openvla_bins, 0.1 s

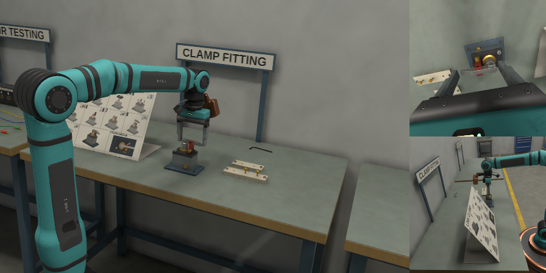R -46 13 1449, -5 94 33, -91 -18 37, 89. Camera 1482, 5 -94 -34

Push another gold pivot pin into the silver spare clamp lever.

128 124 127 128 128 128 206
